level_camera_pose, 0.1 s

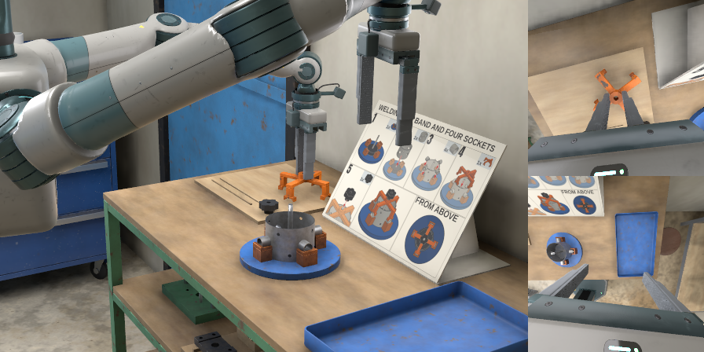R 199 389 1410, 0 100 0, 35 0 -94, 128. L 101 680 2051, 0 100 0, 41 0 -91, 29. Camera 751, 0 32 95, 100 0 0
R550597603500600500535500406128 L525670763500600500541500409029

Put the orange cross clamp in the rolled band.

R550597602500600500535500406128 L524659758499600499536500407000
